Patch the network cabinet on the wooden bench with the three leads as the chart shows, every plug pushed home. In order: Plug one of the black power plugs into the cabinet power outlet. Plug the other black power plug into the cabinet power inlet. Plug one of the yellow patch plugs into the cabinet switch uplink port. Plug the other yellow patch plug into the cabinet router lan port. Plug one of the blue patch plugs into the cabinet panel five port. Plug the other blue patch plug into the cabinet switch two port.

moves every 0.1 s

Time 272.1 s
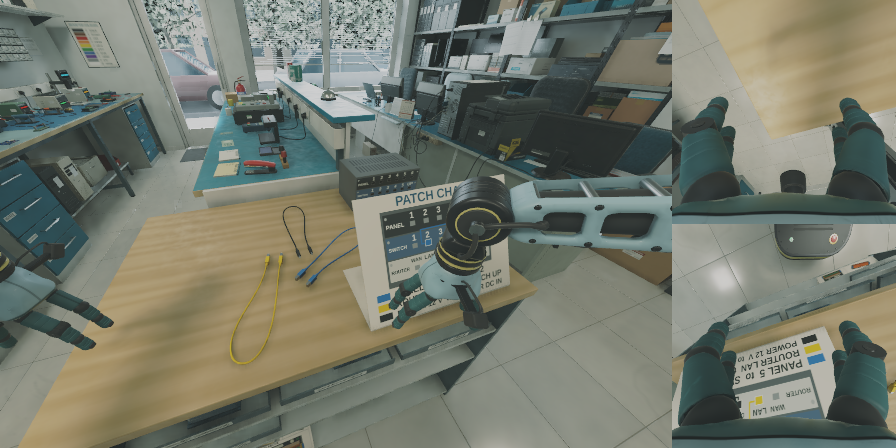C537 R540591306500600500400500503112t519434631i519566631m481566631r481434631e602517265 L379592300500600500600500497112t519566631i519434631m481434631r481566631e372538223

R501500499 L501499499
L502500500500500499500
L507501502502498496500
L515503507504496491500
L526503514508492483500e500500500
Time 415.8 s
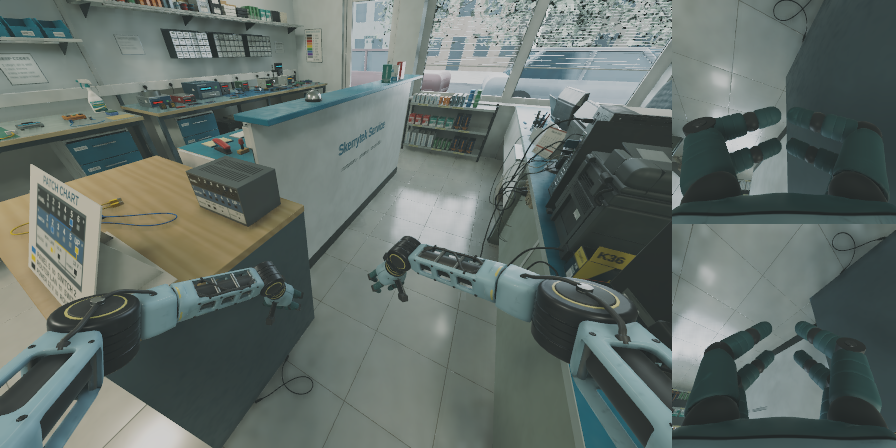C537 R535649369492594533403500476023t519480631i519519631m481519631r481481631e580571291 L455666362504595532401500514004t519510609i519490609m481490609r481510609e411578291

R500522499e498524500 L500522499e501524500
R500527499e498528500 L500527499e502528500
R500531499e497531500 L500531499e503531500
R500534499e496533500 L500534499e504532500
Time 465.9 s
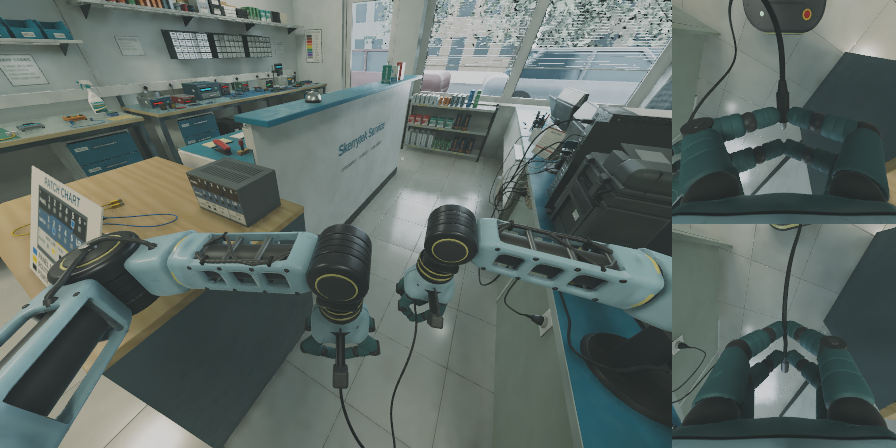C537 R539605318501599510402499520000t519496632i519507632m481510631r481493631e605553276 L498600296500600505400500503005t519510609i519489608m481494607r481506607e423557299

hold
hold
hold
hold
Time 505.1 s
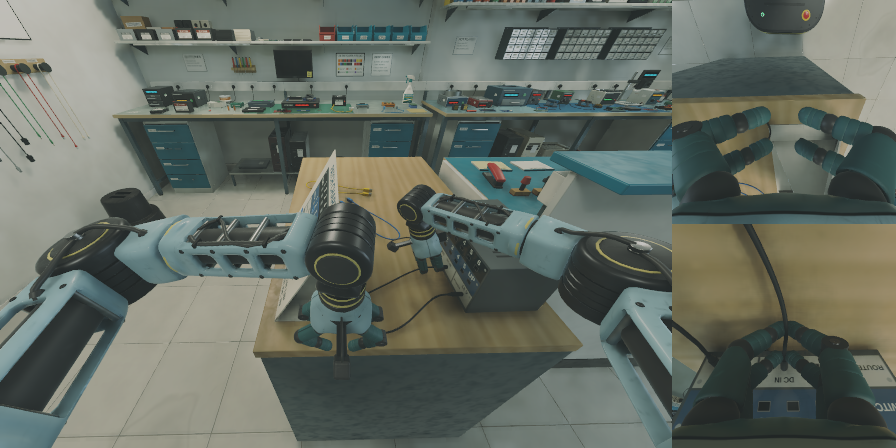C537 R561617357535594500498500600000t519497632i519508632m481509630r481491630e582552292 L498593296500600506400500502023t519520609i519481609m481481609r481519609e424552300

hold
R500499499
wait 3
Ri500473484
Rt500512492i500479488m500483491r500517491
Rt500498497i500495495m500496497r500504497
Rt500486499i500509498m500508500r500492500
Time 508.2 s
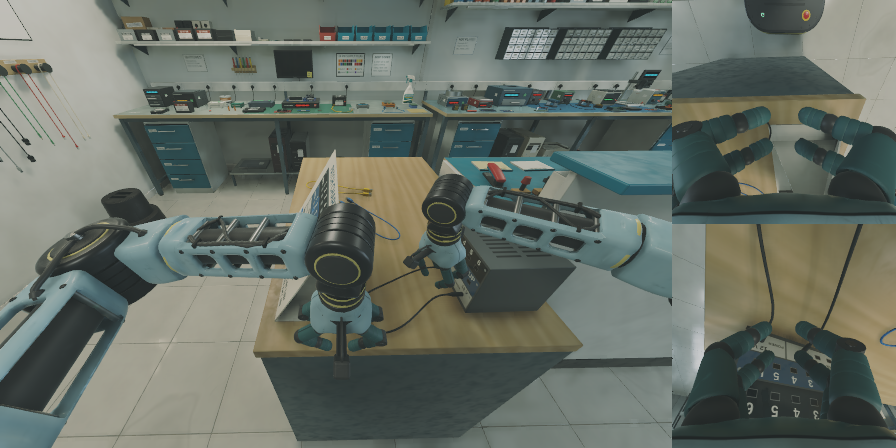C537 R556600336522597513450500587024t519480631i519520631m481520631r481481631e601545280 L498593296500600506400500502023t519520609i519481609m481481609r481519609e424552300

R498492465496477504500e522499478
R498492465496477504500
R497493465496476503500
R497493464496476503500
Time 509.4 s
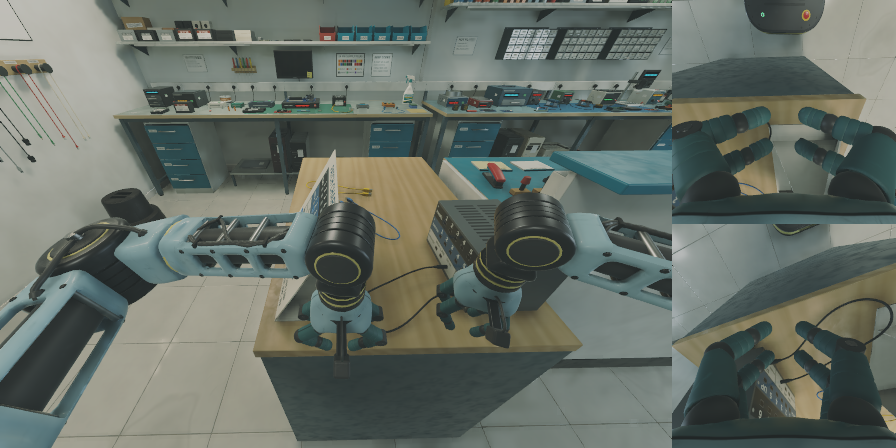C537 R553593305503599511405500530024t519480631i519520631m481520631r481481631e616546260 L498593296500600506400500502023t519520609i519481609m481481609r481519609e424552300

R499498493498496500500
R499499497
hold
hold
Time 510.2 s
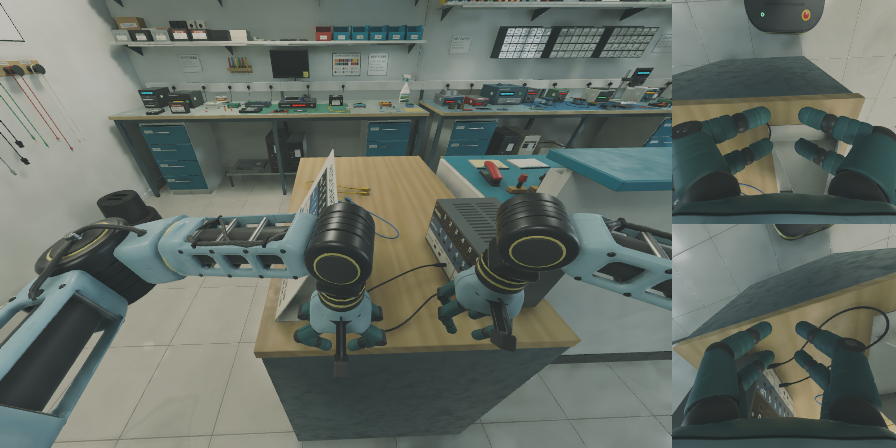C537 R553593304503599510404500528024t519480631i519520631m481520631r481481631e616546260 L498593296500600506400499502023t519520609i519481609m481481609r481519609e423552299

B495530479
B494538473
B493544468
B492551463
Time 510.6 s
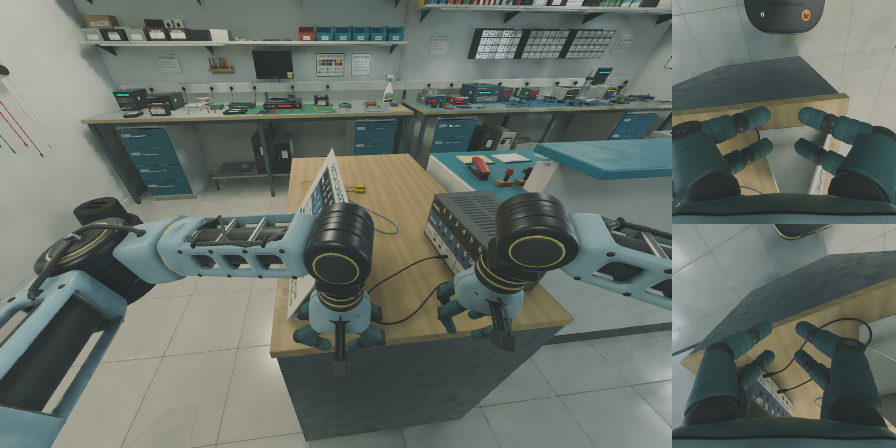C537 R553593304503599510404500528024t519480631i519520631m481520631r481481631e618546261 L498593296500600506400500502023t519520609i519481609m481481609r481519609e424552299

B491556459
B490561456
B490566453
B490569450
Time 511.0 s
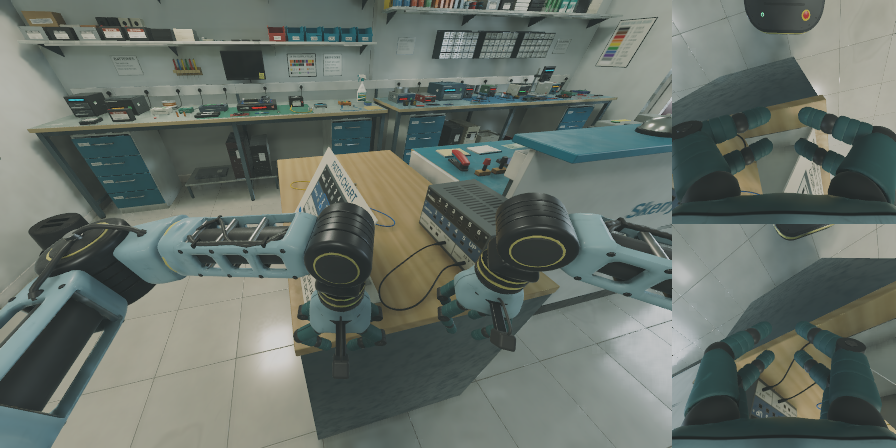C537 R553593304503599510404500528024t519480631i519520631m481520631r481481631e619546262 L498593297500600506400500502023t519520609i519481609m481481609r481519609e425552299

B490571448
B489573448
B489573448
B490572448
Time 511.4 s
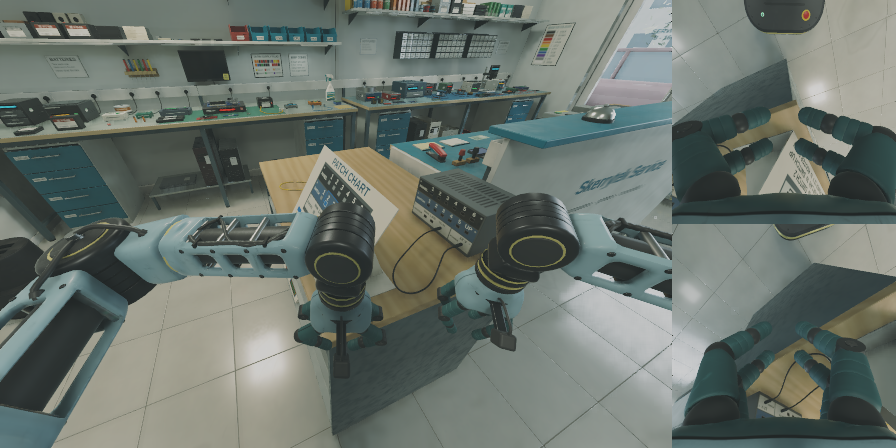C537 R553593304503599510404500528024t519480631i519520631m481520631r481481631e619546262 L498593297500600506400500502023t519520609i519481609m481481609r481519609e426552299

B490571449
B490569450
B490565453
B491560456
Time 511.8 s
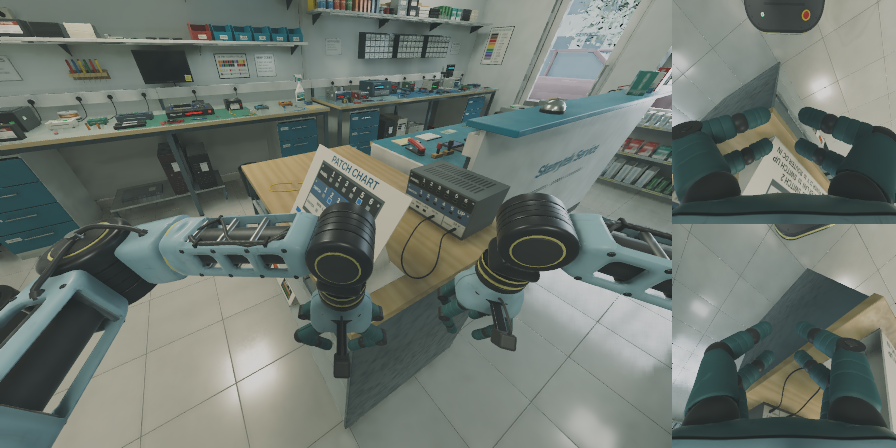C537 R554593304503599510404500528024t519480631i519520631m481520631r481481631e619546262 L499593297500600506400500502023t519520609i519481609m481481609r481519609e426552300

B491555460
B492550464
B493543469
B494536474
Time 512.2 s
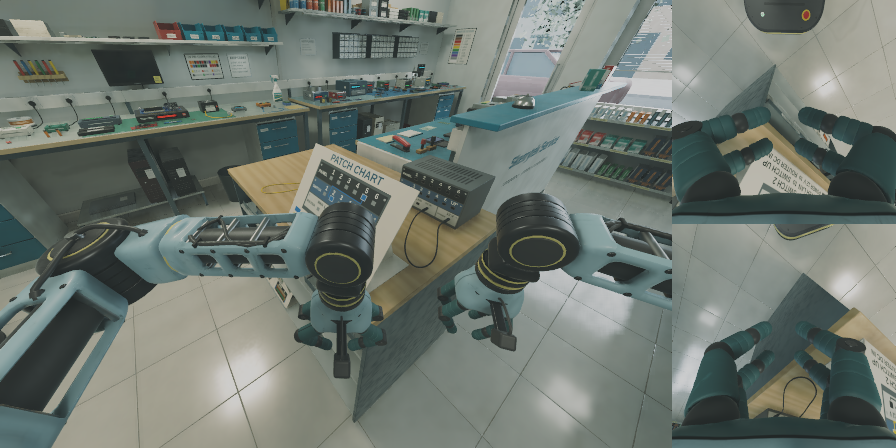C537 R554593304503599510404500528024t519480631i519520631m481520631r481481631e619546261 L499593297500600506400500502023t519520609i519481609m481481609r481519609e425552300

B495528480
B496520486
B498512491
hold
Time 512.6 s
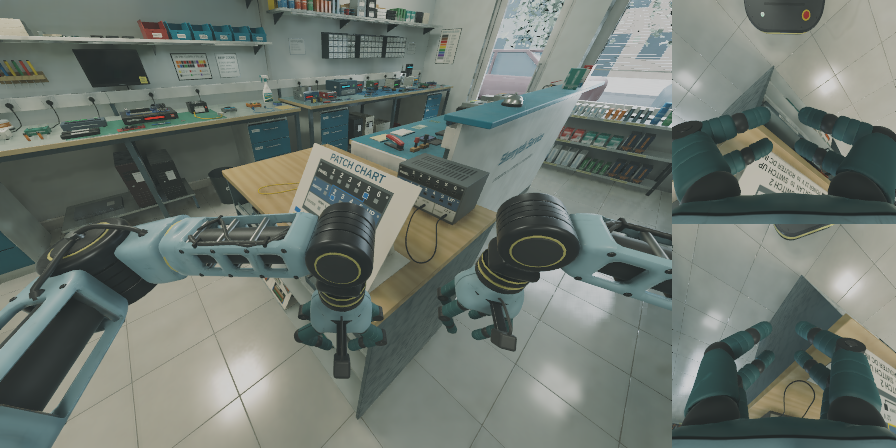C537 R554593304503599510404500528024t519480631i519520631m481520631r481481631e617546260 L499593297500600506400500502023t519520609i519481609m481481609r481519609e424552300

B501505496
B502509493
B503516487
B504523482
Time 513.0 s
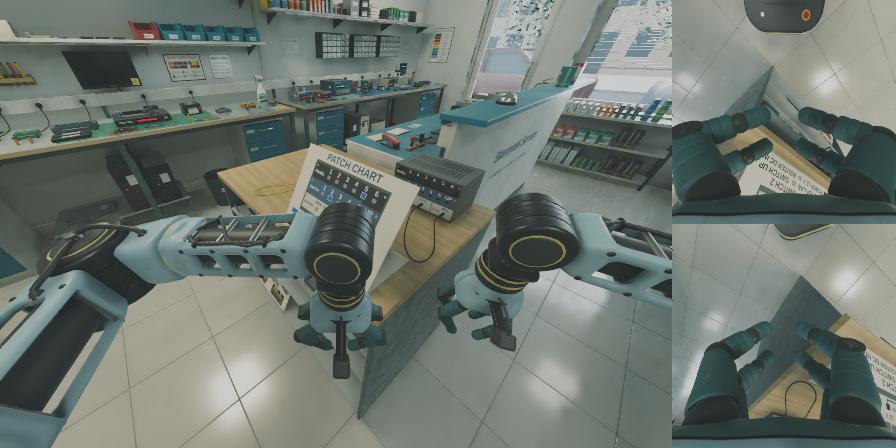C537 R553593304503599510404500528024t519480631i519520631m481520631r481481631e616546260 L498593296500600506400499502023t519520609i519481609m481481609r481519609e423552299

B506529477
B507535472
B508540468
B510545463
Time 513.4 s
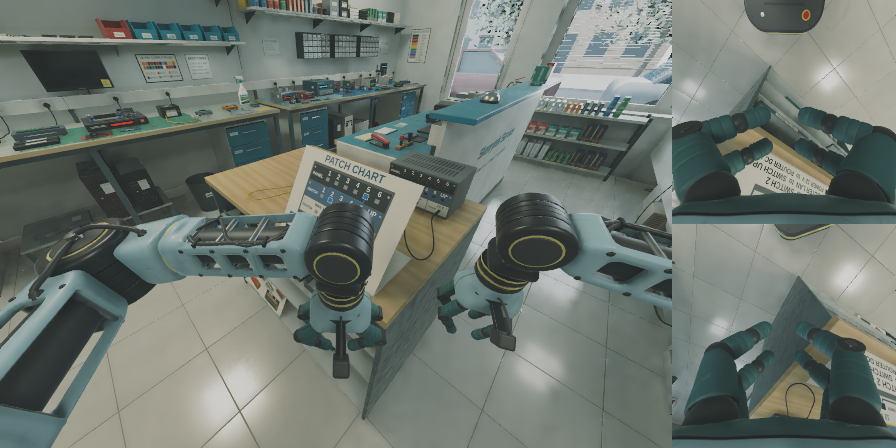C537 R553593304503599510404500528024t519480631i519520631m481520631r481481631e618546260 L498593297500600506400500502023t519520609i519481609m481481609r481519609e424552298

B511550459
B512555456
B513559453
B515562449
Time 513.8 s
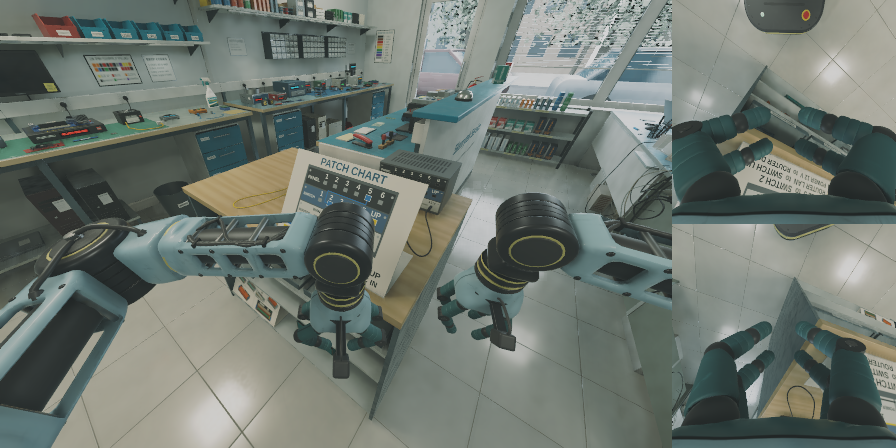C537 R553593304503599510404500528024t519480631i519520631m481520631r481481631e619546261 L498593297500600506400500502023t519520609i519481609m481481609r481519609e425552298

B515565446
B516568444
B516571443
B517572441
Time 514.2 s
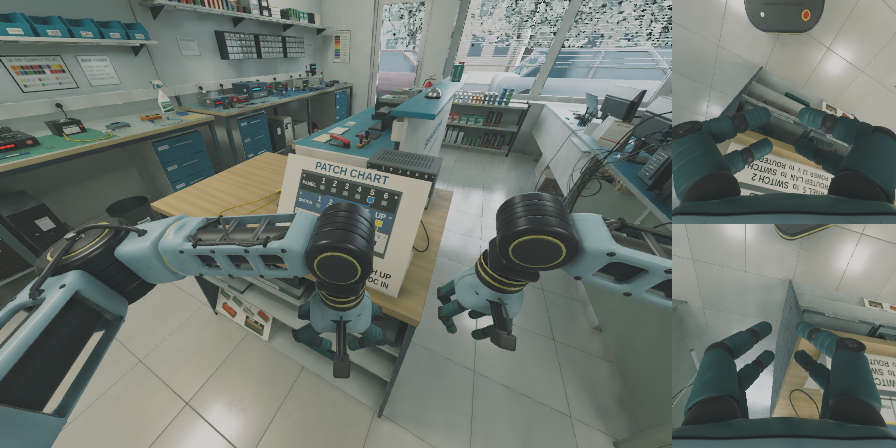C537 R553593304503599510404500528024t519480631i519520631m481520631r481481631e619546261 L498593297500600506400500502023t519520609i519481609m481481609r481519609e425552298

B517573440
B518574440
B518574440
B518574440
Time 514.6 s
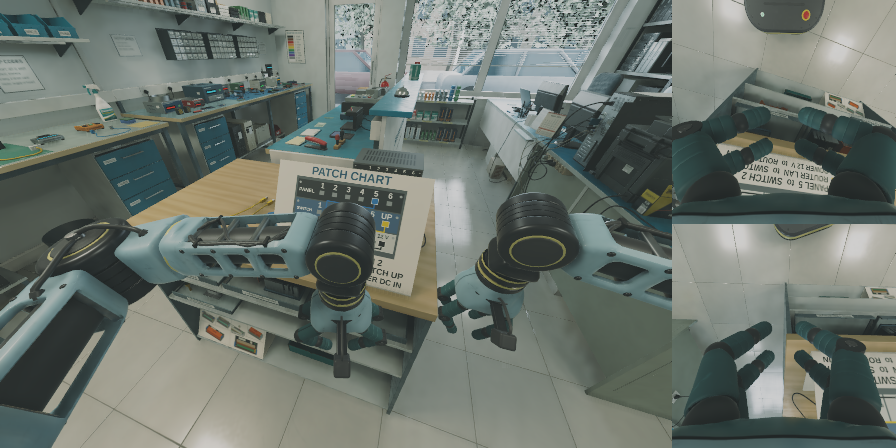C537 R553593304503599510404500528024t519480631i519520631m481520631r481481631e620546261 L498593297500600506400500502023t519520609i519481609m481481609r481519609e426552298

B517573441
B516571442
B516568444
B516566446
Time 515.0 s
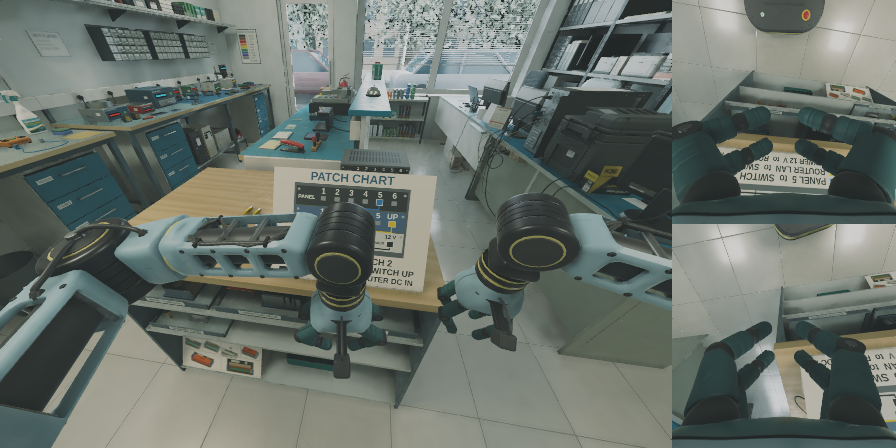C537 R554593304503599510404500528024t519480631i519520631m481520631r481481631e619546261 L498593297500600506400500502023t519520609i519481609m481481609r481519609e426552298

B515564448
B514560451
B512556455
B511551458
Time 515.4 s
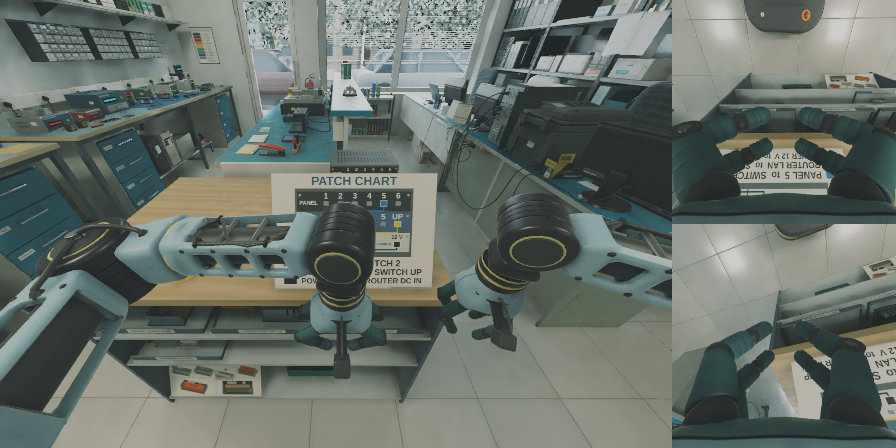C537 R554593304503599510404500528024t519480631i519520631m481520631r481481631e619546260 L499593296500600506400500502023t519520609i519481609m481481609r481519609e426552298

B510547462
B509541466
B507536471
B506530476
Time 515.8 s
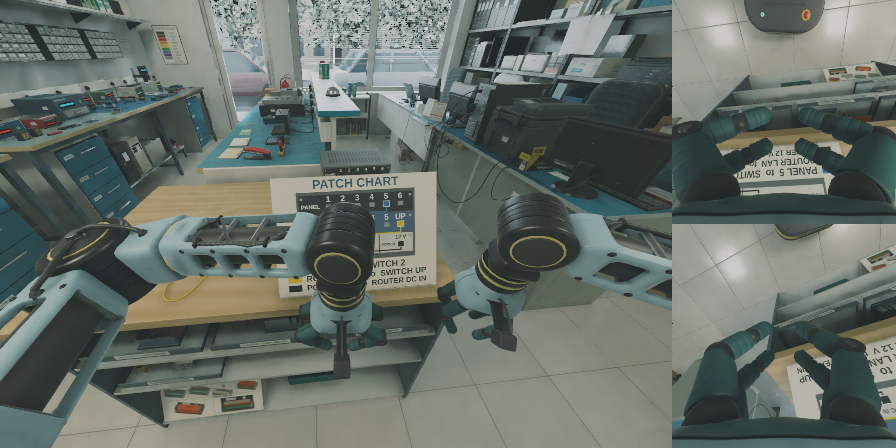C537 R554593304503599510404500528024t519480631i519520631m481520631r481481631e618546260 L499593296500600506400500502023t519520609i519481609m481481609r481519609e425552299

B505525480
B504518485
B502512490
hold
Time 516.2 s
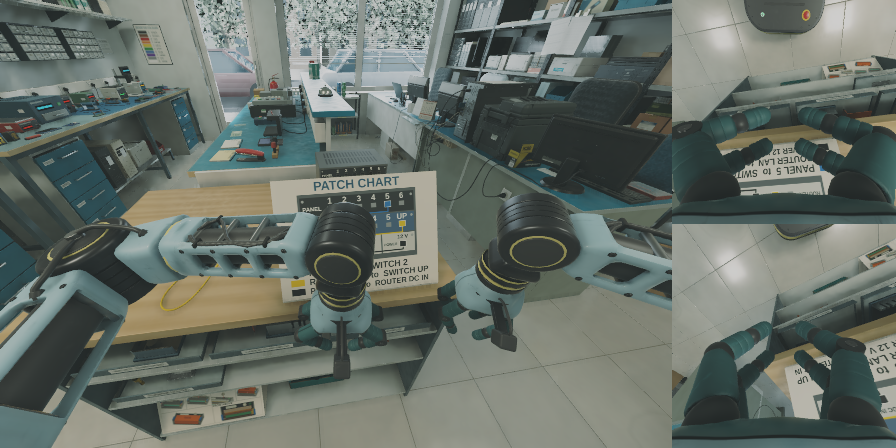C537 R554593304503599510404500528024t519480631i519520631m481520631r481481631e617546259 L499593296500600506400500502023t519520609i519481609m481481609r481519609e424552299

hold
hold
hold
hold
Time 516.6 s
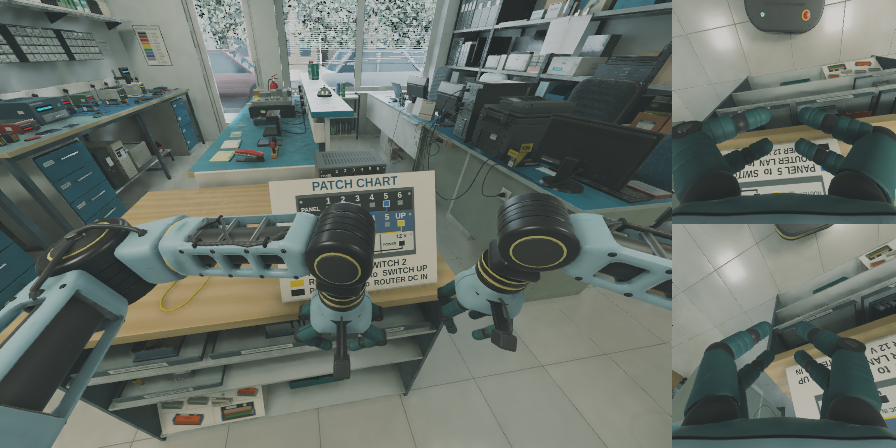C537 R553593304503599510404500528024t519480631i519520631m481520631r481481631e616546259 L498593296500600506400500502023t519520609i519481609m481481609r481519609e423552300

hold
hold
hold
hold
B501505496
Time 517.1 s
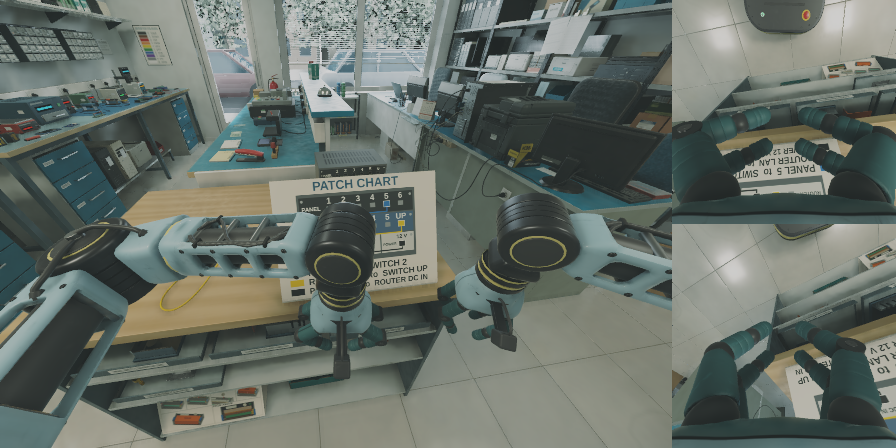C537 R553593304503599510404500528024t519480631i519520631m481520631r481481631e617546259 L498593296500600506400500502023t519520609i519481609m481481609r481519609e424552300

B502515488
B505527478
B507539469
B509549461
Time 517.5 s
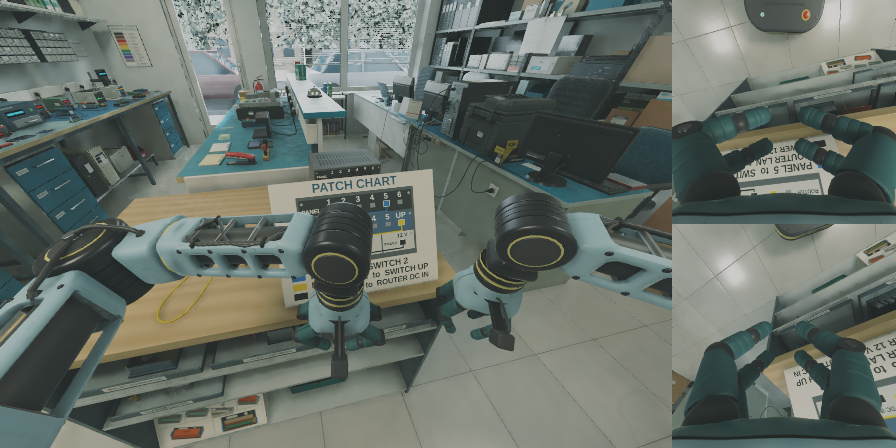C537 R553593304503599510404500528024t519480631i519520631m481520631r481481631e617546261 L497593297500600506400500502023t519520609i519481609m481481609r481519609e423552298

B511557455
B513563450
B513565448
B513565448
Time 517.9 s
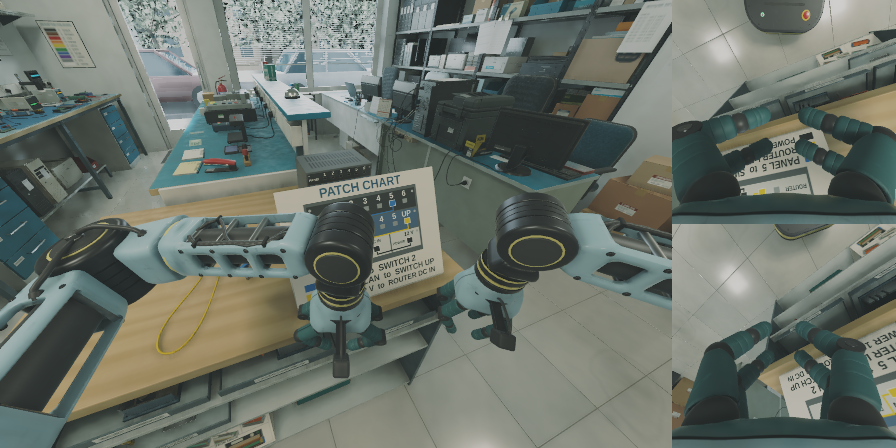C537 R553593304503599510404500528024t519480631i519520631m481520631r481481631e619546261 L498593297500600506400500502023t519520609i519481609m481481609r481519609e425552298

B513562450
B512557454
B510550460
B507541468
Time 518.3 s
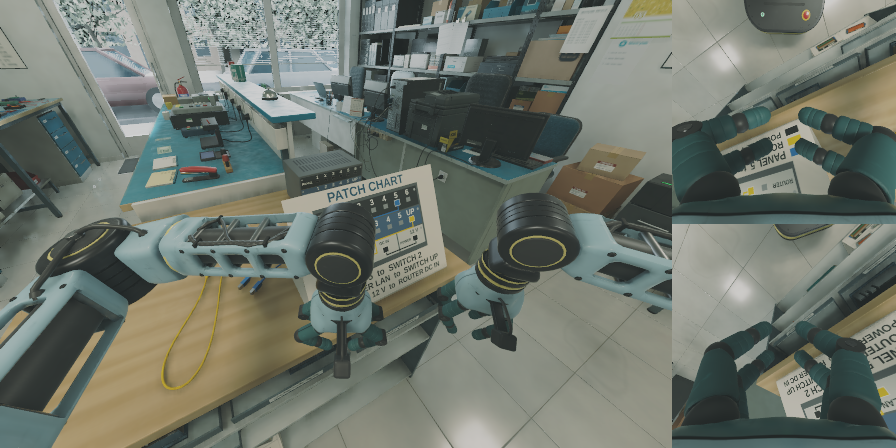C537 R554593304503599510404500528024t519480631i519520631m481520631r481481631e619546260 L499593296500600506400500502023t519520609i519481609m481481609r481519609e426552298

B505529477
B503516487
hold
hold
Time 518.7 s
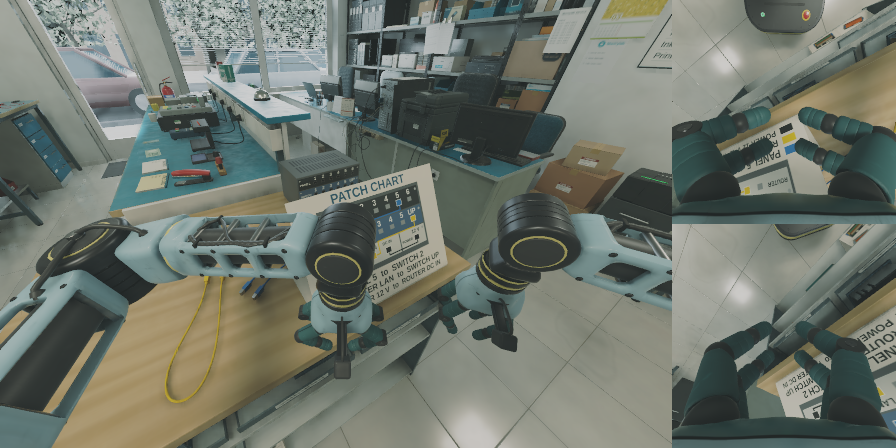C537 R554593304503599510404500528024t519480631i519520631m481520631r481481631e618546259 L499593296500600506400500502023t519520609i519481609m481481609r481519609e425552300

hold
hold
hold
hold
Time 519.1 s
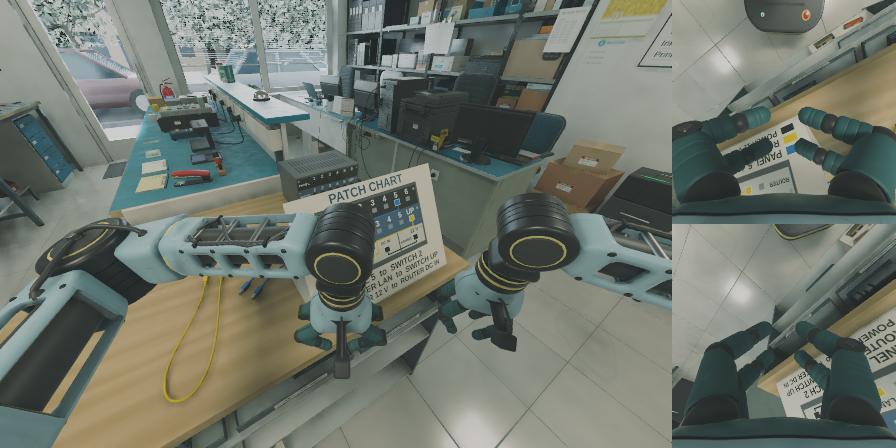C537 R553593304503599510404500528024t519480631i519520631m481520631r481481631e617546259 L498593296500600506400500502023t519520609i519481609m481481609r481519609e424552300

Lt500504506i500496506m500495506r500505506
Lt500517517i500482517m500482518r500518518
Lt500532522i500465522m500465522r500535522
Lt500537516i500459517m500459517r500541517
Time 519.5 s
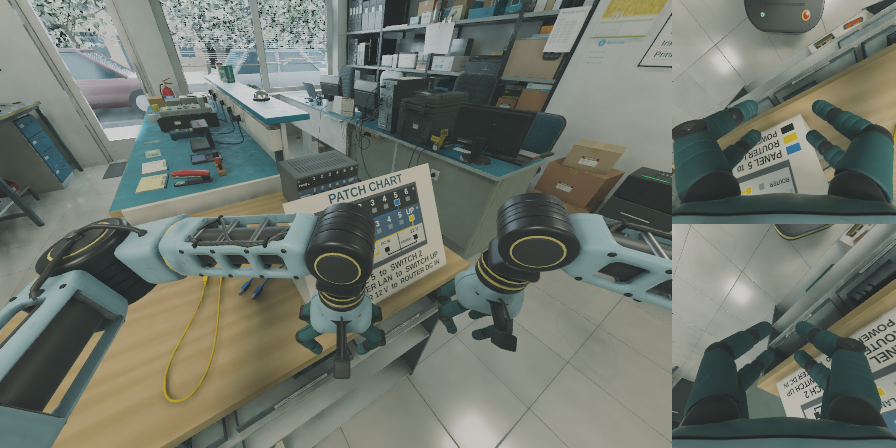C537 R553593304503599510404500528024t519480631i519520631m481520631r481481631e616546259 L498593296500600506400500502067t519543629i519459628m481460628r481540628e424552300

Lt500530506i500471508m500470508r500530508
Li500482501m500481501r500519501
Lt500507499i500492499m500492499
hold
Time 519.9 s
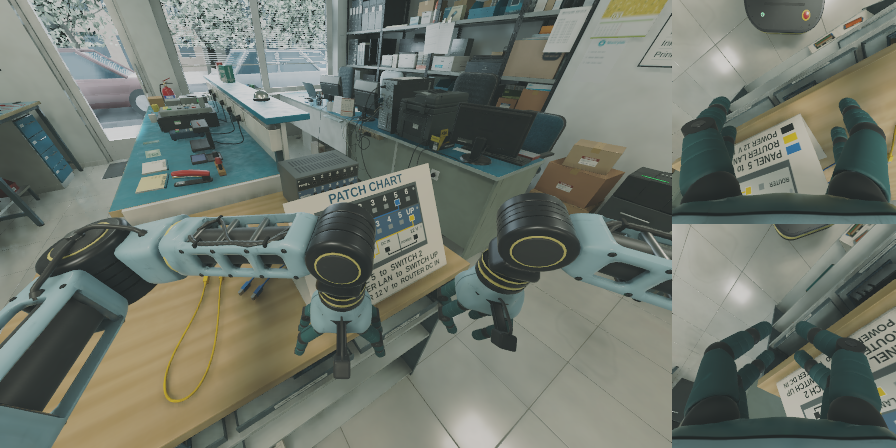C537 R553593304503599510404500528024t519480631i519520631m481520631r481481631e617546259 L498593296500600506400500502112t519566631i519435631m481435631r481565631e424552300

R498499499 L498500499t500496501i500504500m500504500r500496500
R492499498501500501500 L492500500t500487500i500512500m500512500r500488500e492496498
R483499496501499503500 L483501501500499500500m500512500e482490495
R467499493503498507500 L467502503500497500500t500490499i500510499m500511499r500489499e464493490
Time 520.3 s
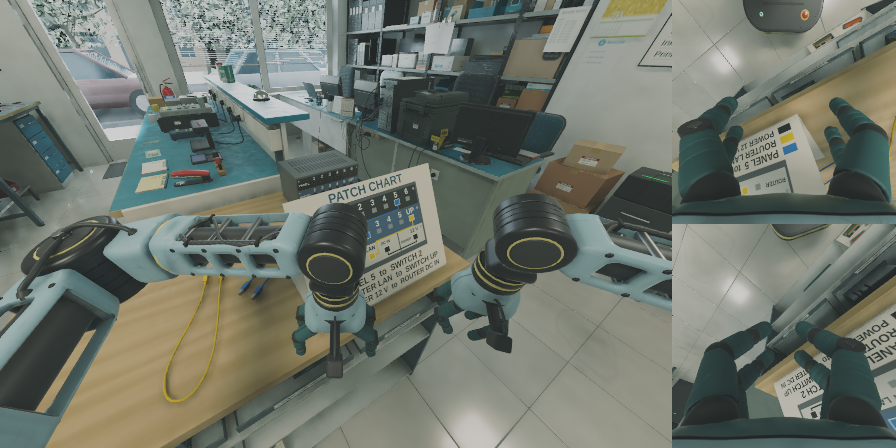C537 R550592303501599511404498528024t519480631i519520631m481520631r481481631e616546260 L495593297500600506400500502093t519554631i519445632m481445631r481555632e421551299

R451498489504496510500 L451504504499496500500t500489499i500510499m500511499r500490499e450498483
R438497487505495513500 L438506506499495500500t500488500i500511500m500511500r500489500
R431497485506495515500 L431507507499495500500t500487500i500512500m500512500r500488500
R429497485506495516500 L429507507499495500500t500487500i500512500m500513500r500488500
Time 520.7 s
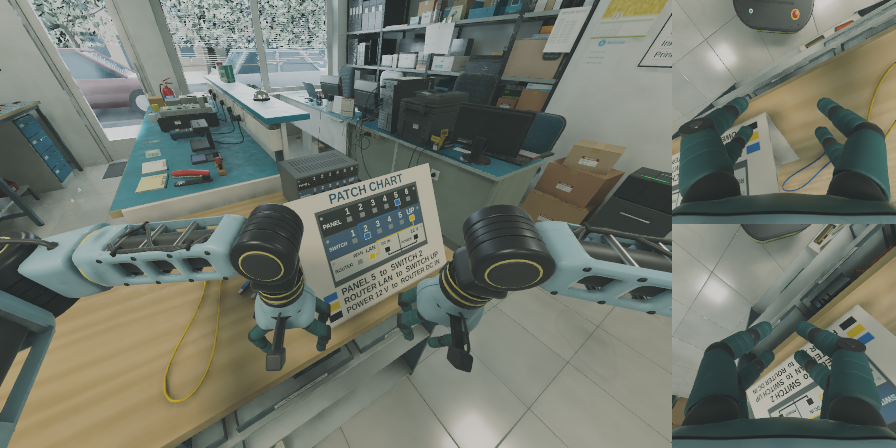C537 R531592300487598516404484523024t519480631i519520631m481520631r481481631e612544267 L476595299501600505400501497067t519540631i519457631m481457631r481543631e403551292

R429498485506495516500e473497533 L429506507498495501500t500488500i500512500m500512500r500488500
R428499487506495516500e468496535 L430507510498495501500t500488500i500512500m500512500r500488500
R428500490506495516500e464498535 L433507514499495501500t500488500i500512500m500512500r500488500
R428502495506495516500e460500534 L440509525499495501500t500488500i500512500m500512500r500488500
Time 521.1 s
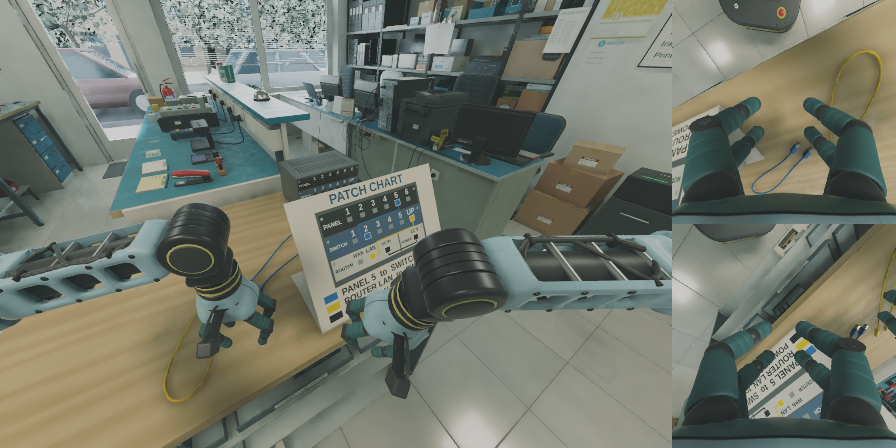C537 R510592297472594521407469517024t519480631i519520631m481520631r481481631e601543280 L456597303501600504400501492043t519528631i519468631m481469631r481532631e384554276

R428504500506495515500 L448510537499495501500t500495500i500512500m500512500r500488500
R429506504506495515500 L456511549499495501500t500496500i500505500m500505500r500495500
R429507506505495515500 L461513556499495501500t500498500i500505500m500505500r500495500
R429507507506495515500 L464513559500495501500t500496499i500504499m500504499r500496499
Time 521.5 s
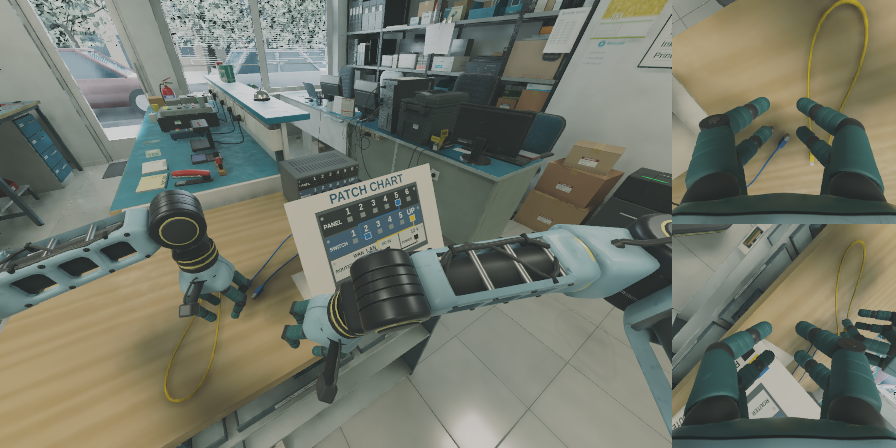C537 R483594298455586525413452509024t519480631i519520631m481520631r481481631e586545290 L439601319501600501401501485026t519520631i519478631m481479631r481522631e380555270

R430507508506495514500 L465513560500495501500t500499500i500503500m500502500r500497500
R433509514506496513500e453516516 L465513560501495501500t500498500i500505499m500504499r500495499e512501518
R436511522505496513500e455517511 L465513560501496501500t500501500i500501500m500500501r500499500
R440513531505497512500 L465513561501496501500t500501500e520501524
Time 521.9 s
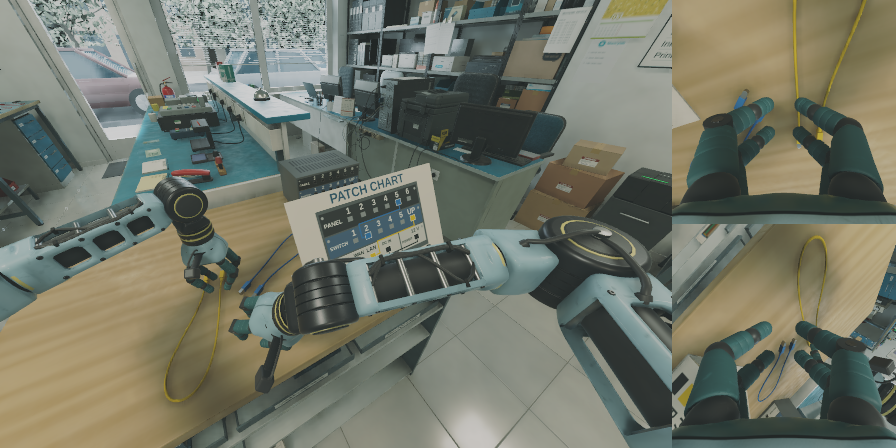C537 R460596304443577527420440502024t519480631i519520631m481520631r481481631e569549296 L427605339501600500402501480021t519519631i519482631m481481631r481518631e384556275

R443515538505497511500 L466513561500496501500m500499500
R446515540505497510500 L467511560501495501500
R449516539504497509500 L468512556501496501500
R459512532504498508500 L474510545501496501500
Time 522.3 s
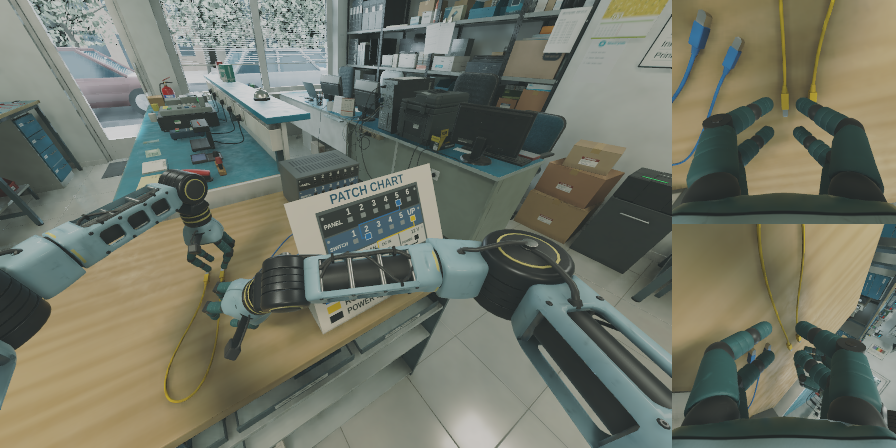C537 R442602317434570528426432497024t519480631i519520631m481520631r481481631e556556298 L416610359501600499403501475022t519520631i519481631m481481631r481519631e393557284

R470508524503499506500 L482507532
R484504514 L490503518
hold
hold
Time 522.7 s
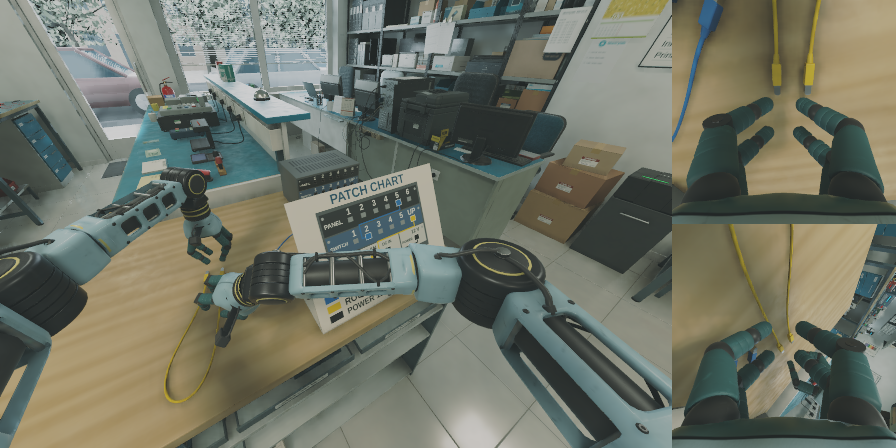C537 R436604322432567529429430495024t519480631i519520631m481520631r481481631e549559297 L412612365500600499403500474022t519520631i519481631m481481631r481519631e400558290

R501499500501500501500
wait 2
R501500499
hold
L503499499
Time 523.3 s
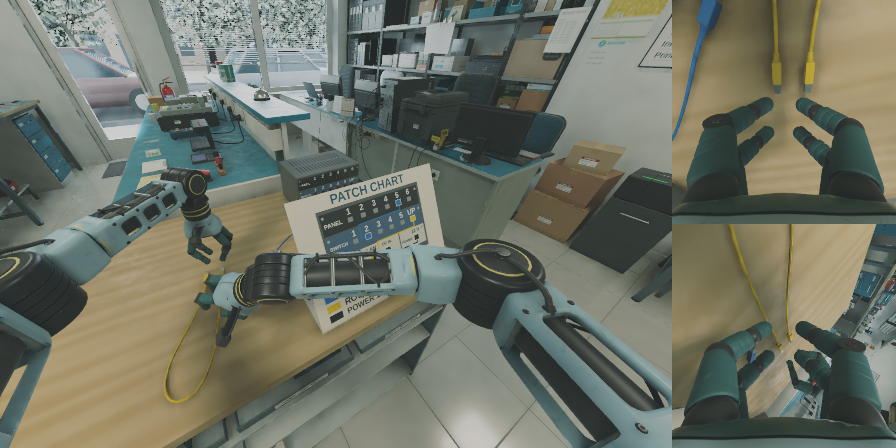C537 R435604322431567529429429494024t519480631i519520631m481520631r481481631e549559297 L412612366500600500403500474022t519520631i519481631m481481631r481519631e400558290

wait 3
R501499499
hold
hold
L503503498
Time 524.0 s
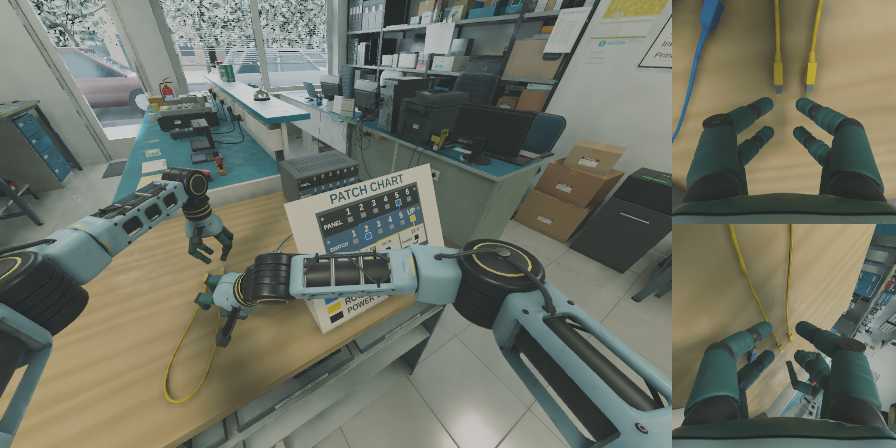C537 R435604322431567529429429494024t519480631i519520631m481520631r481481631e549559297 L413612366500600500403500474022t519520631i519481631m481481631r481519631e401558290

L504508497500499500500
L506515497
L506519497
L505519497501499500500
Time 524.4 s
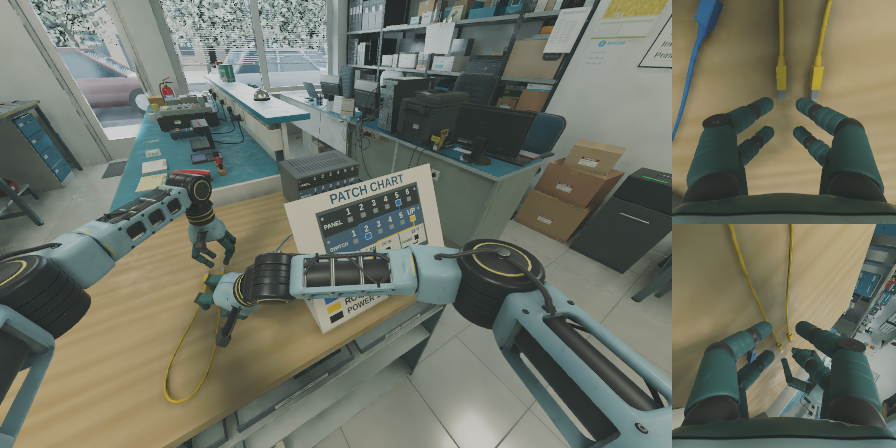C537 R435604322431567529429429494024t519480631i519520631m481520631r481481631e549559297 L414616365500600500404500473022t519520631i519481631m481481631r481519631e401560290

L504516497
L502512498
L501508498
L501505499
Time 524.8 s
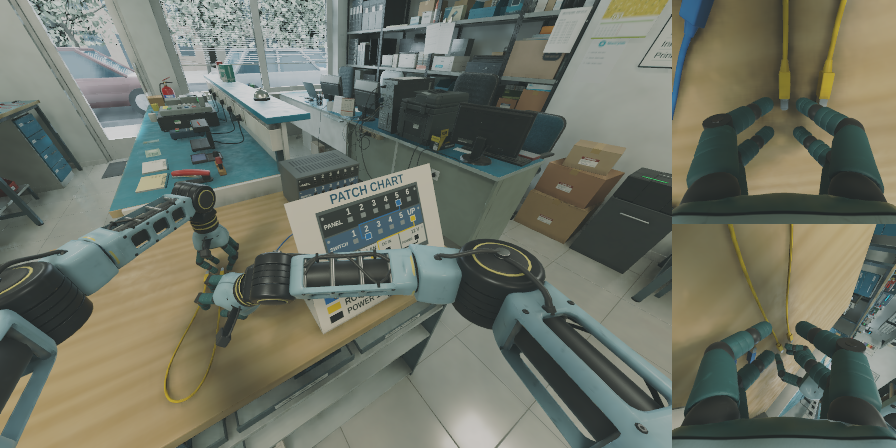C537 R435604322431567529429429494024t519480631i519520631m481520631r481481631e549559297 L415621365500600500404500472022t519520631i519481631m481481631r481519631e400562289

hold
hold
Li500499500r500501500
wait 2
Lt500496500i500504500m500504500r500496500
hold
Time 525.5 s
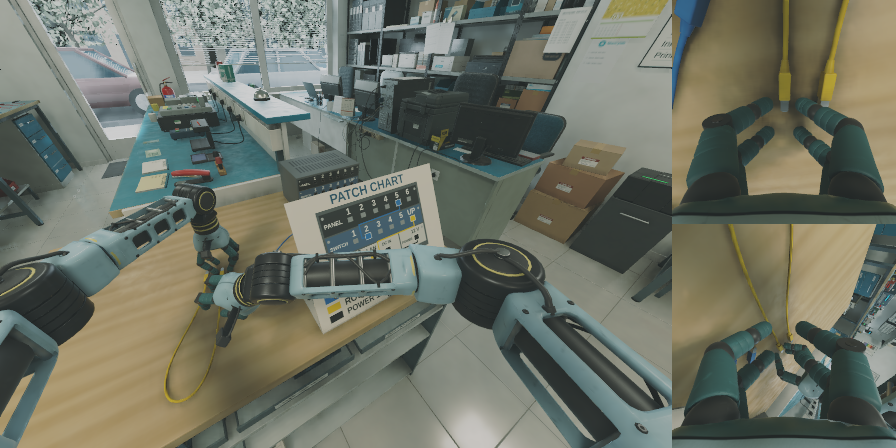C537 R435604322431567529429429494024t519480631i519520631m481520631r481481631e549559297 L415622365500600500404500472020t519518631i519482631m481482631r481518631e401562289

hold
Lt500496500i500504500m500504500r500496500
Lt500496500i500504500m500504500r500496500
Lt500496500i500504500m500504500r500496500
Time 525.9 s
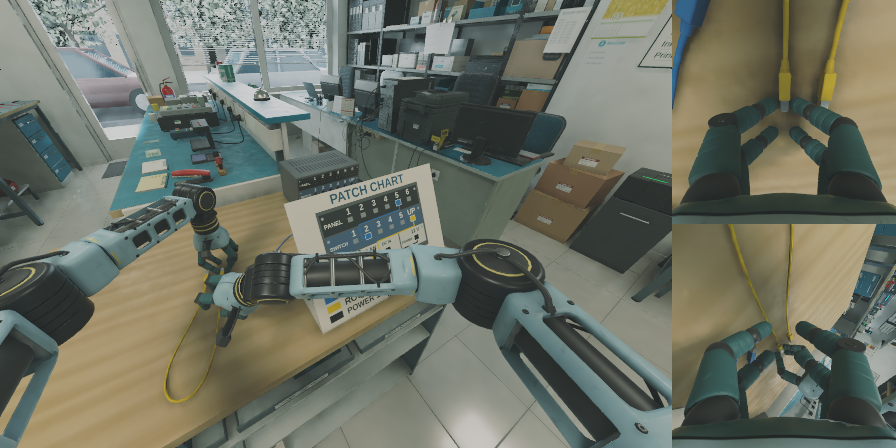C537 R435604322431567529429429494024t519480631i519520631m481520631r481481631e549559297 L415622365500600500404500472012t519514631i519486631m481486631r481514631e401562289

Lt500496500i500504500m500504500r500496500
Lt500496500i500504500m500504500r500496500
Lt500496500i500504500m500504500r500496500
Lt500501500i500499500m500504500r500496500
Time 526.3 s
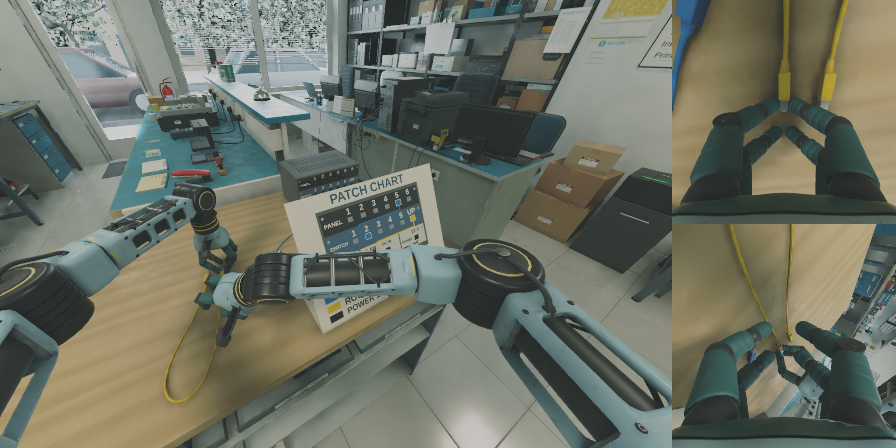C537 R435604322431566529429429494024t519480631i519520631m481520631r481481631e549559297 L415622365500600500404500472005t519511631i519489631m481491631r481509631e401562289

Lt500501500m500504500r500496500
Li500499500m500504500r500496500
Lt500495498i500508497m500505497r500494497
Lt500486494i500522490m500519490r500481490
Lt500478488i500533480m500530479r500470479
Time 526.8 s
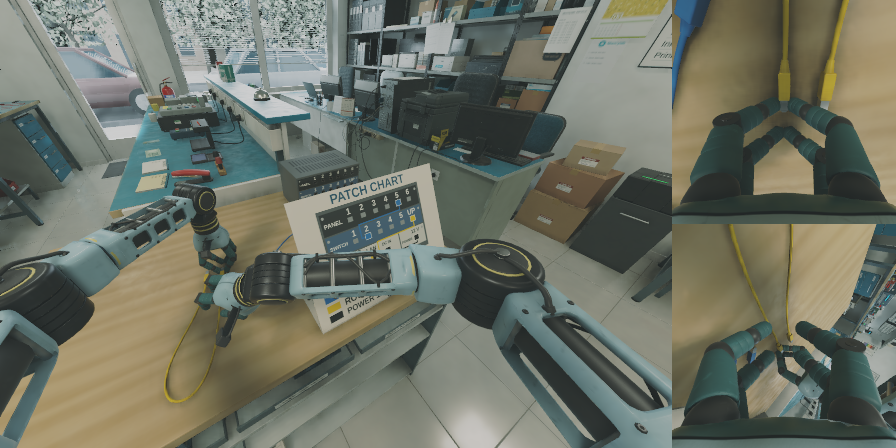C537 R435604322431567529429429494024t519480631i519520631m481520631r481481631e549559297 L415622365500600500404500472003t519510630i519490630m481494630r481506630e401562289

Lt500477487i500534477m500532477r500468477
Lr500469477
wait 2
L501495498
R500500499 L501492497500501498500
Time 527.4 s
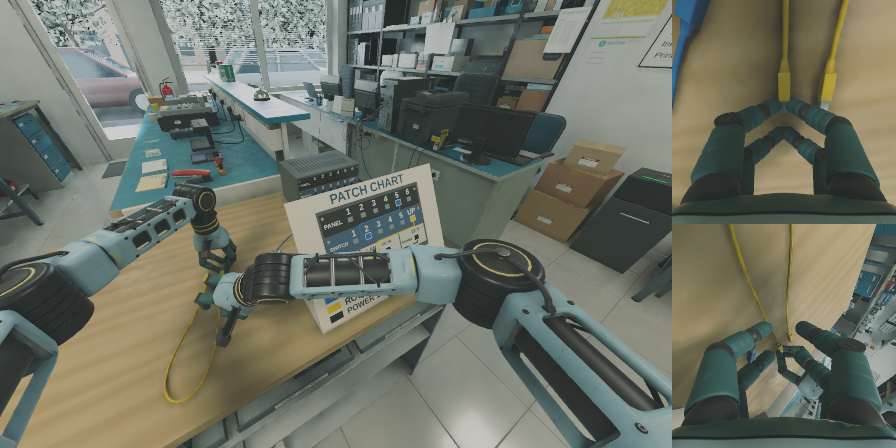C537 R435604322431567529429429494024t519480631i519520631m481520631r481481631e549559297 L415622365500600500404500472001t519509630i519491630m481495630r481505630e400562289

R500501498 L503487492501502495500
R499502498 L505486486502503490500
R499503498 L507488480504503486500
R499503498 L508491476505504481500
